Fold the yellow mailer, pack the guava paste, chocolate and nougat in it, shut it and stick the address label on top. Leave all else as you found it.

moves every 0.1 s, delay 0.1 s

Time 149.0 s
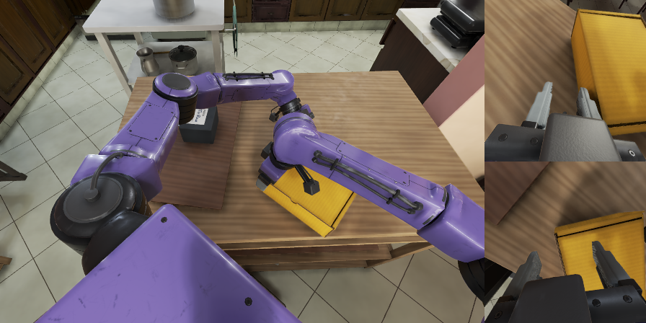C556 R520632327492597521568490572076e587577260 L555642358548561437421499439035e463583347 E540556

R515482495496524505487e510485495 L482444527481484503500
R519485494495525505500 L473447527480484503500
R522488494495525505500 L463454526480484503500
R524491493496525505500e515489489 L452465522480484503500
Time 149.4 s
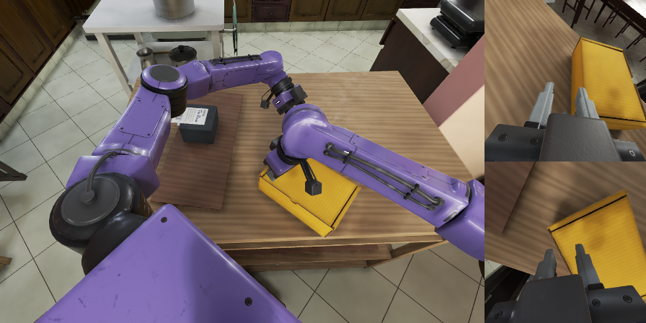C556 R524627326492598520585496553032e590572258 L550626366557551435432484428035e457579348 E540556

R524493493496525505500e516491488 L443476519480484503500
R524494492496525505500e517494487 L437487514480484503500
R524494492496525504500 L434493512480484503500e443501486
R525496492495524504500 L433498510480484503500e445502483
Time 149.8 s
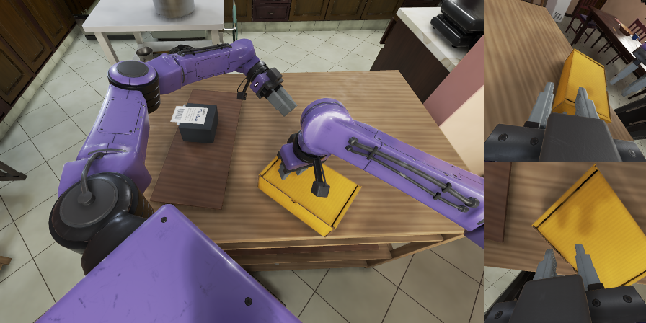C556 R532623324492598518596503528032e595569254 L534616373567539437447466423035e442577347 E540556

R525496492495524505500 L432500510480484504500
R525495493496524505500 L432499510480484503500
R525495492496525505500 L433500510480484503500
R525495492496525505500 L433499510480484503500
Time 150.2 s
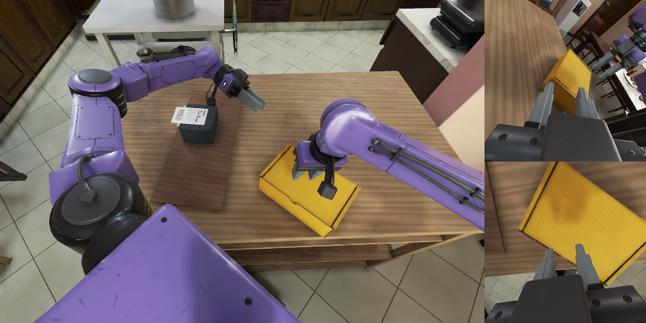C556 R539623321491598515600509501032e600567250 L512616376577528443463447424035e425577341 E540556

R525495492496525505500e514492484 L433499510480484503500
R525495493496525505500e512493486 L433499510480484503500
R525495493495525505500e512494485 L433500510480484504500
R525495493495525505500e511492485 L433499510481484504500
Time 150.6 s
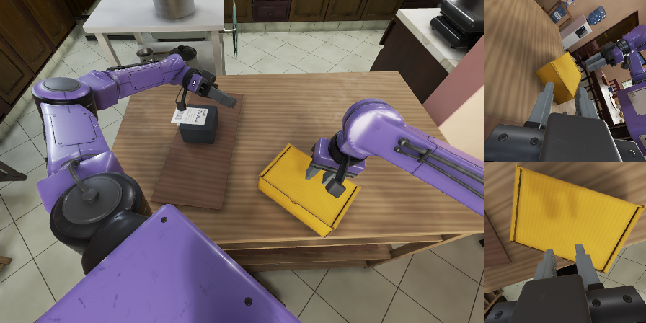C556 R547621319490598514596514474032e605564245 L491616380586519452478430432035e412577334 E540556

R525495492495524505500e511494485 L433500510481484503500
R525495492496524504500 L433500510481484503500
R523495492496523504500 L433499510480484503500
R517497495497517503500 L433499510480484503500
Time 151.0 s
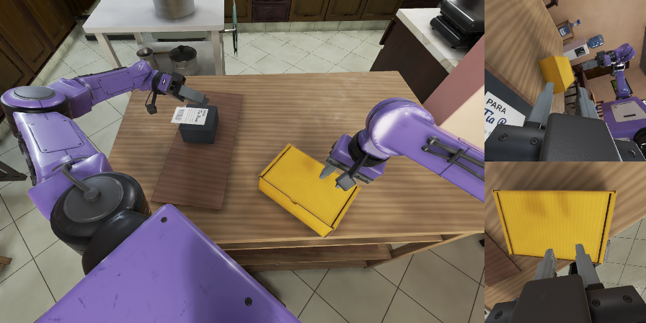C556 R555619317488599512584517448032e608562240 L470616383593514465492416446035e404576327 E540556

R510498497498510502500 L433500510480484503500
R504499499 L434504510480484503500
L436510510481484503500
L445524509481484503500
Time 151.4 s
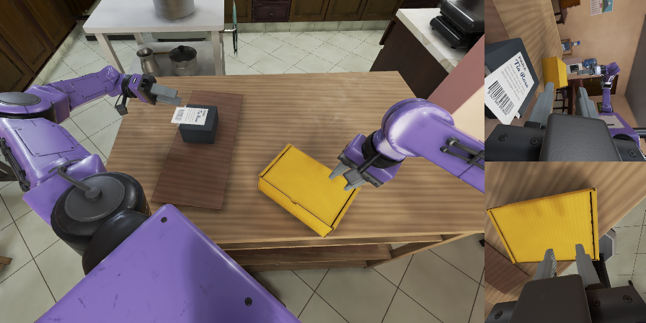C556 R559619315487598511575517436032e610560237 L446616387598511481504405468035e399575322 E540556

L457539508481484504500
L476553506480484504500
L491558504481484504500
L500545502486488503500
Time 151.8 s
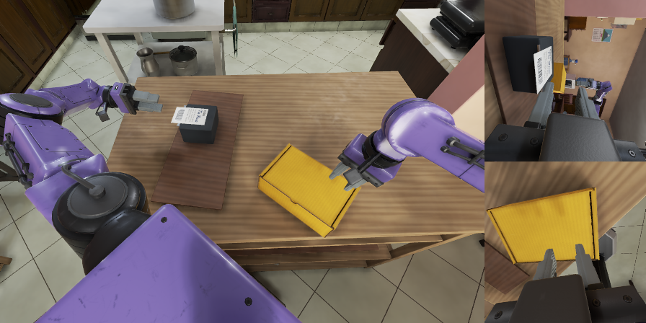C556 R559619315487599511575517436032e610560237 L433628389599512496512401490035e402578325 E540556

L501527500
hold
hold
hold
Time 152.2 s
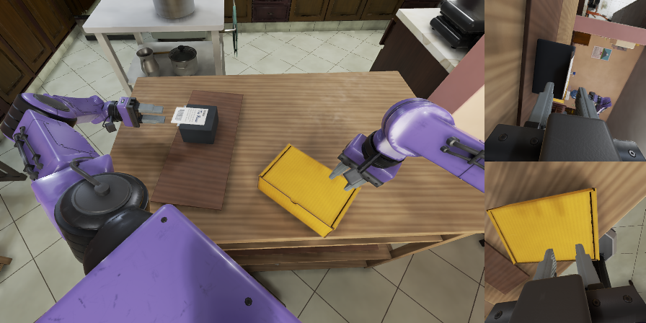C556 R559619315487599511575517436032e610560237 L433637390599514503514401501035e403579326 E540556

hold
L517500501
L531499501500500500484
L537499501
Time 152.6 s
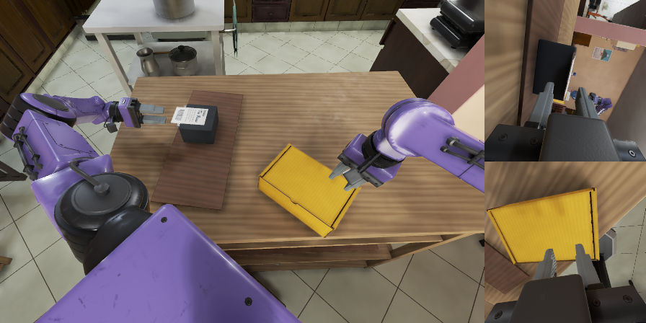C556 R559619315487599511575517436032e610560237 L435638390599514503514401501032e403579325 E540556

L532499500
L520500500
hold
hold
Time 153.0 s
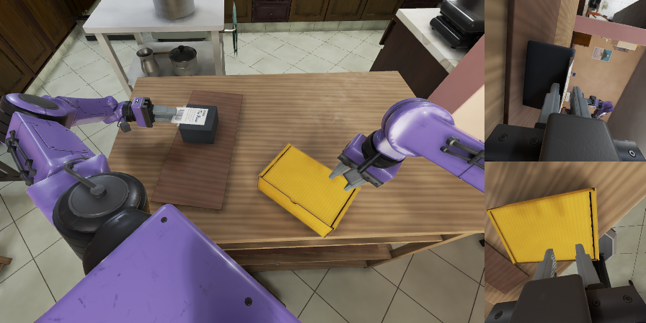C556 R559619315487599511575517436032e610560237 L444638390599514503514401501019e401578324 E540556

L500499500500500500480
L500499500
hold
hold
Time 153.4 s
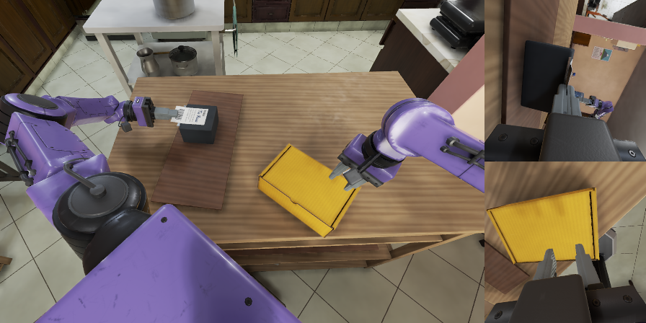C556 R559619315487599511575517436032e610560238 L445637390599514503514401500000e401577324 E540556

L500501500
L500495500
L501486499
L505468496
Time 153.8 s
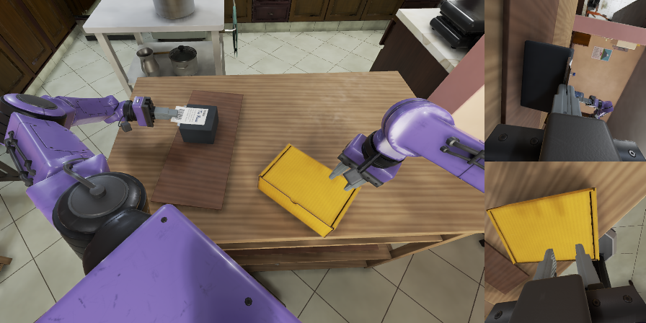C556 R559619315487599511575517436032e610560237 L445636390599514503514401500000e401577323 E540556

Re500501500 L513454492500501500500e478483471
L528458482500504500500
L544471472500508500500
L557487465500511500500
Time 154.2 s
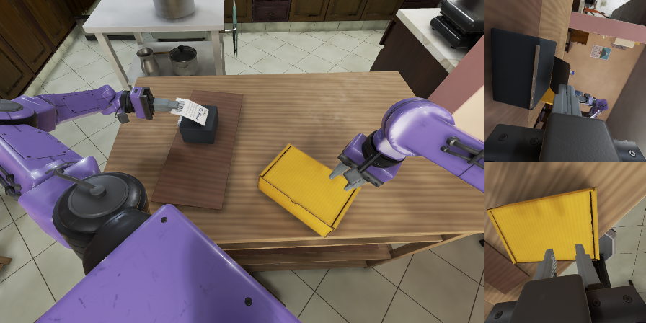C556 R559618315487599511575517436032e610560237 L450625387599514501514401500000e395573316 E540556

L562495462500512500500
L563499461500512500500
L563499460500512500500
L564500460500513500500
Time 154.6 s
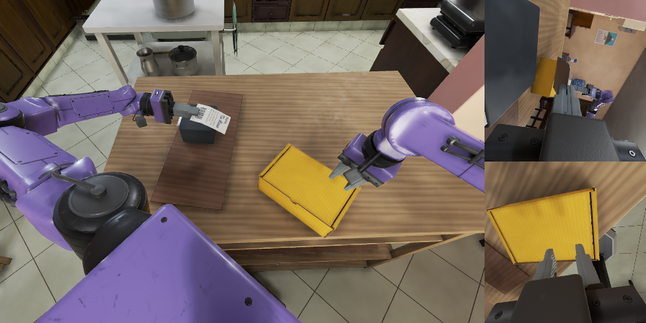C556 R559619315487599511575517436032e610560237 L471622374598514487514401499000e393571313 E540556

L564500460500513500500
L564501461500513500500
L563500461500512500500
L563500460500512500500
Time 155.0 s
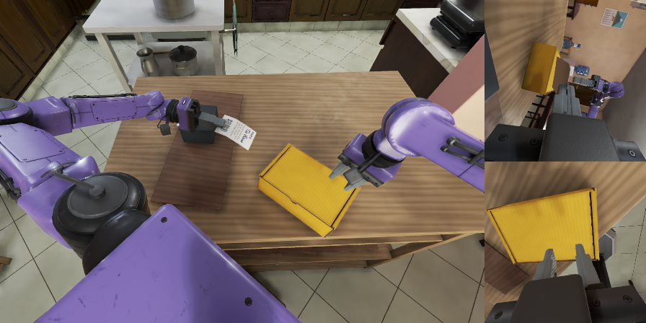C556 R559619315487599511575517436032e610560237 L489623363596514475514401497000e395573316 E540556

L563500460500512500500
L563500460500512500500
L563500461500512500500
L563500461500512500500
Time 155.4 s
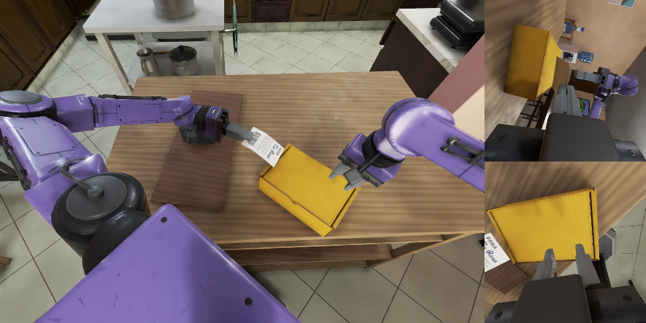C556 R559618315487599511575517436032e610560237 L509623350592514463513401495000e401575323 E540556

L563500461500512500500
L563501461500513500500e542515532
L560500463500512500500e544515530
L544500473
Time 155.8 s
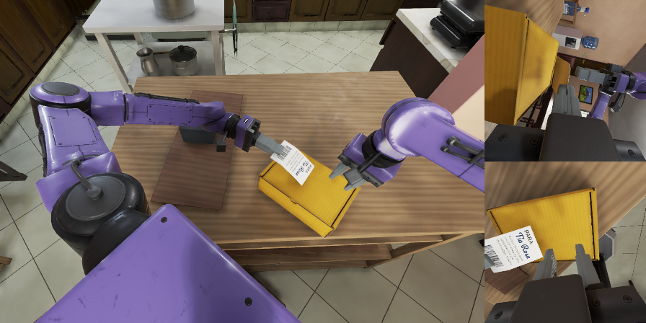C556 R559619315487599511575517436032e610560237 L529623338586514450512401493000e412578333 E540556

L525500484500504500500
L509500494
hold
hold
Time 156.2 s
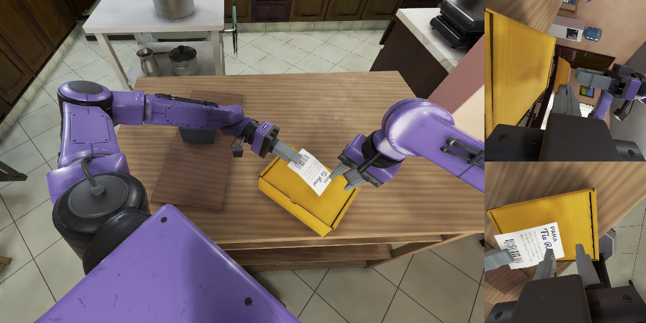C556 R559619315487599511575517436032e610560237 L538623333583514446512401493000e420581338 E540556

hold
hold
R488513511497500496500 L500518500
R475527521494500493500e469505539 L500533500
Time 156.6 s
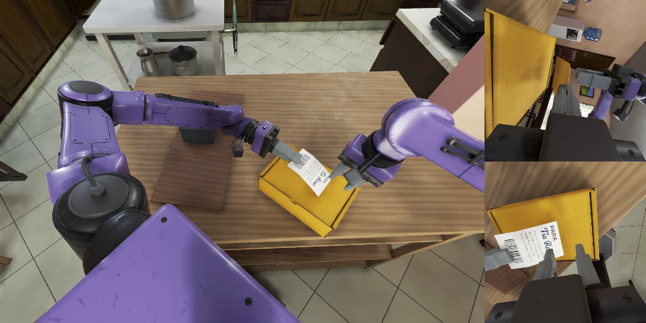C556 R559619315487599511575517436032e610560237 L538623333583514446512401493000e420581338 E540556

R469543526491500489500e457513551 L499538500
R472552523491500489500 L499531502
R482548515494500491500 L499518501
R491539506 L500509499501500500512
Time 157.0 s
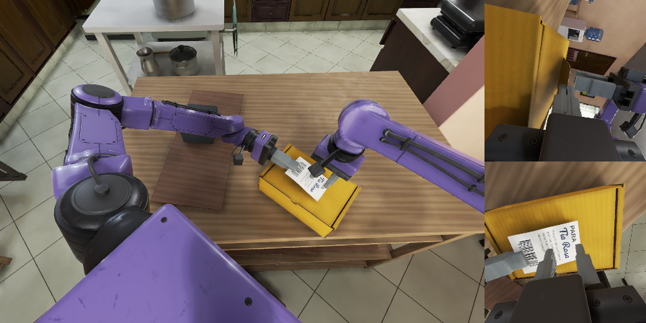C556 R551632322497600502576503435032e600563250 L538633332583514445512401493000e423584339 E540556

R498523501499500498500 L501502498
R500512500
hold
L498500502
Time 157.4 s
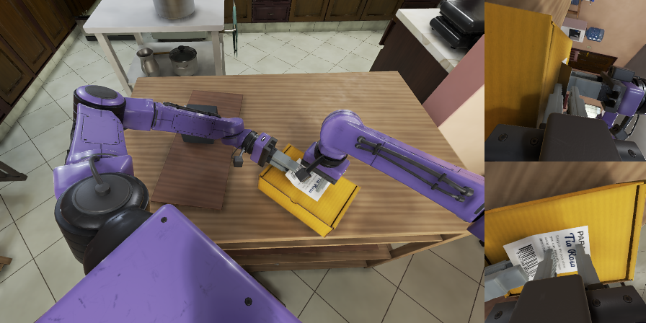C556 R549639324500600500576500435032e594567255 L538635333583514446512401492012e423585340 E540556

R500503500 L489499510
R500502500 L479494519
R498497502 L470482526
R495491505 L465471530
